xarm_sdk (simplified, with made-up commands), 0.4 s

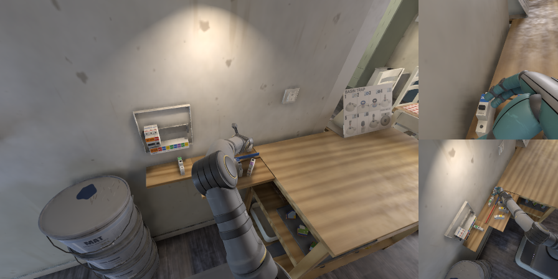R 638 -229 965, 79 7 -61, -7 -98 -19, 59, tips 12 3 105, 17 75 105, 3 75 105. Base. Head -17 38. Camera 22 133 1526, 75 -23 -62, -29 -96 0
arm.set_servo_cartesian([638.4, -228.6, 965.0, -162.3, -50.2, -17.6])
arm.set_gripper_position(617)
arm.move_thumb(12.4, 3.5, 104.6)
arm.move_index(17.3, 74.7, 105.5)
arm.move_middle(2.9, 74.5, 105.2)
base.move(0.0, 0.0, 0.0)
head.move(-17.0, 38.5)

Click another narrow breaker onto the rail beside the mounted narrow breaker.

arm.set_servo_cartesian([638.3, -269.5, 961.9, -181.7, -35.1, 1.7])
arm.set_gripper_position(622)
arm.move_thumb(12.5, 2.7, 104.6)
arm.move_index(17.2, 74.1, 105.4)
arm.move_middle(3.0, 75.2, 105.2)
base.move(0.2, 0.0, 0.0)
head.move(-16.9, 38.5)
